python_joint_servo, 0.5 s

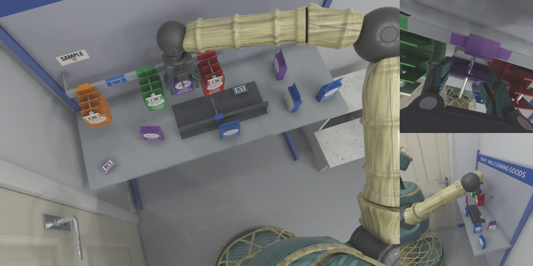R joints 125 19 61 91 124 77 67, 759 21 205, -1 0 -100, -15 -99 0, 69. Torso joints 505. Camera 257 143 1115, 33 -10 -94, -43 -90 -5
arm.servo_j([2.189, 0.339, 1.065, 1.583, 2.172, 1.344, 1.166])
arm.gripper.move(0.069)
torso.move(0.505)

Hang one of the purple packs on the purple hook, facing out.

arm.servo_j([2.172, 0.327, 1.061, 1.534, 2.166, 1.351, 1.135])
arm.gripper.move(0.067)
